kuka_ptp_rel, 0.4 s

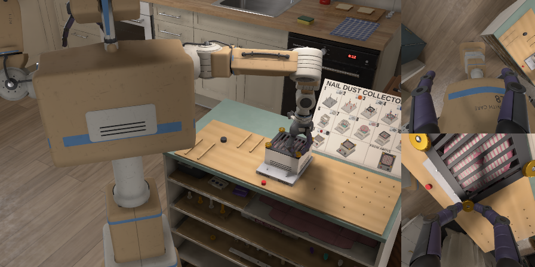R joints 80 118 -120 98 -51 -1 150, 40 -632 128, 0 0 -100, 14 -99 0, 18, tips 0 -18 146, 0 17 147. L joints 157 2 -108 93 -71 67 -89, 275 72 558, 0 0 -100, 0 -100 0, 126, tips 0 75 146, 0 -74 147. Torso joints 703. Base. Camera -1206 6 1148, 81 -17 -56, -22 -97 -2

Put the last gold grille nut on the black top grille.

R: PTP_REL {A1 0.19, A2 -0.12, A3 -0.23, A4 -0.12, A5 0.05, A6 0.02, A7 1.38}
R: GRIP(20.7)
R: SET_thumb({thumb_x 0.0, thumb_y -10.4, thumb_z 2.9})
R: SET_index({index_x 0.0, index_y 14.5, index_z 4.8})
L: PTP_REL {A1 0.02, A2 -0.03, A3 -0.06, A4 -0.05, A5 0.01, A6 0.04, A7 -0.05}
